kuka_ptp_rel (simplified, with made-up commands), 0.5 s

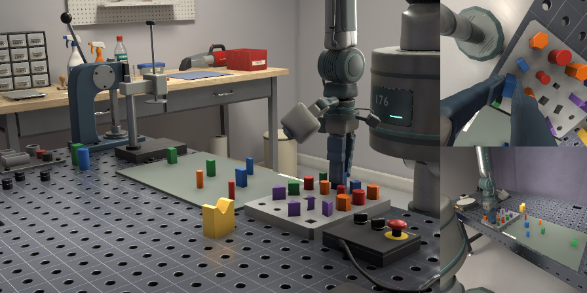R joints -17 55 127 6 -3 71, 406 112 54, 2 0 -100, 87 49 2, 17. Torso joints 404. Base. Camera 1148 1090 425, -41 -88 -24, -90 43 -4

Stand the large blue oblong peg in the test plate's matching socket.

PTP_REL {A1 0.05, A2 1.58, A3 -0.71, A4 -2.78, A5 -0.95, A6 2.79}
GRIP(0.0)
